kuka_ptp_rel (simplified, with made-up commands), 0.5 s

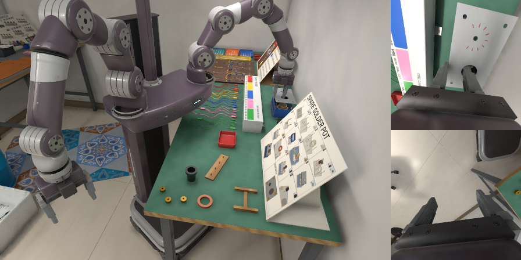R joints 60 13 38 96 0 33 -60, 238 -498 940, 0 0 -100, 0 100 0, 94. L joints 56 30 30 85 1 36 -112, 290 534 908, -1 -2 -100, 82 57 -2, 37. Torso joints 722. Base. Camera 756 -555 1482, -57 58 -58, 71 70 0

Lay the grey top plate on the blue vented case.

L: PTP_REL {A1 0.06, A2 1.92, A3 0.56, A4 -1.00, A5 0.00, A6 -1.47, A7 -0.06}
L: GRIP(27.1)
